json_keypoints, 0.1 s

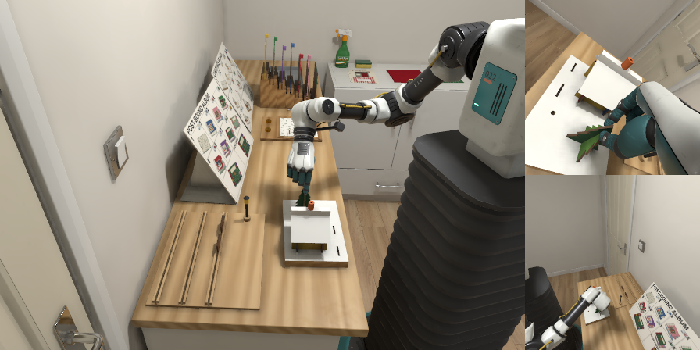R 372 -252 114, 5 11 -99, 38 92 12, 1, tips 18 34 124, 18 55 126, 6 45 63, -10 43 56, -22 42 51. Base. Camera 730 614 810, -21 -79 -57, -97 25 0
{"arm": {"points": [366.2, -264.2, 233.3, 367.9, -261.1, 112.9, 375.8, -242.0, 115.3], "thumb": [17.5, 34.2, 124.4], "index": [18.4, 55.2, 125.8], "middle": [6.3, 44.8, 62.6], "ring": [-10.5, 42.6, 55.8], "little": [-22.0, 41.9, 51.0]}, "base": [0.0, 0.0, 0.000]}

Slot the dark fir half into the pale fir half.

{"arm": {"points": [366.2, -264.1, 233.4, 366.3, -265.0, 112.5, 377.5, -238.0, 115.9], "thumb": [15.5, 30.0, 124.4], "index": [16.4, 63.6, 125.1], "middle": [6.3, 43.8, 68.6], "ring": [-10.5, 41.0, 61.5], "little": [-21.4, 40.2, 55.6]}, "base": [0.0, 0.2, -0.001]}
